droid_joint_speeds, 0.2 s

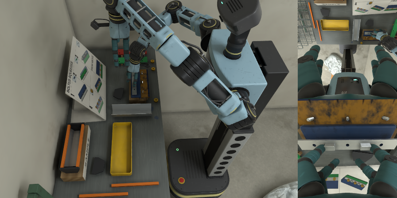R joints 73 65 -92 112 -114 69 142, 466 -269 88, 20 -1 -98, 0 100 -1, 91, tips 19 -53 131, 19 54 131, -19 26 131, -19 -27 131. L joints 137 -6 -112 34 -41 115 -48, 476 17 543, 0 0 -100, 0 -100 0, 112, tips 19 66 131, 19 -66 131, -19 -66 131, -19 66 131. Torso joints 788. Base. Camera 417 683 1125, -4 -60 -80, -100 5 1

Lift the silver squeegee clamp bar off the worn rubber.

[-0.03, -0.07, -0.10, -0.11, -0.06, -0.13, 0.02, 0.32, 0.000, -0.030, 0.000, 0.000, 0.048, 0.000, 0.000, 0.046, 0.001, 0.000, -0.046, 0.001, 0.00, 0.00, 0.00, 0.00, 0.00, 0.00, 0.00, 0.00, 0.000, 0.000, 0.000, 0.000, 0.000, 0.000, 0.000, 0.000, 0.000, 0.000, 0.000, 0.000, 0.000, 0.000, 0.000, 0.00]
